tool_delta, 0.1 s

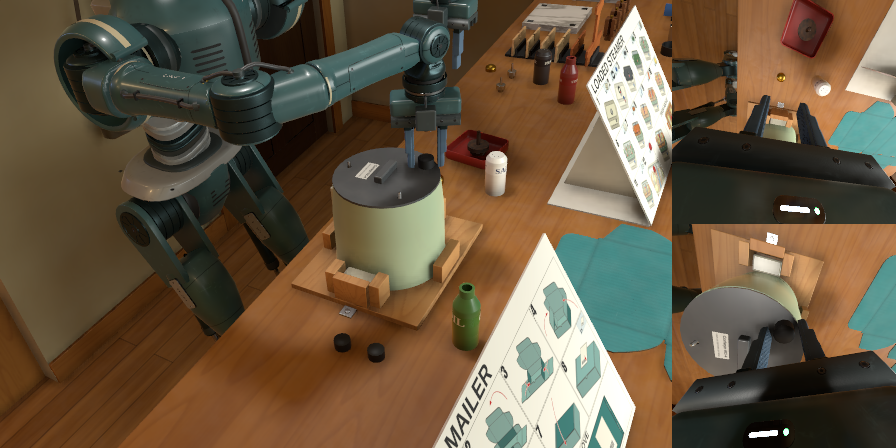R 98 572 932, 0 100 1, 100 0 -8, 38. L 163 506 1182, 0 100 1, 86 0 -51, 38. Base. Camera 761, -6 60 80, 100 10 0

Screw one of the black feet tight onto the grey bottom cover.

R500500500500500438500 L500500500
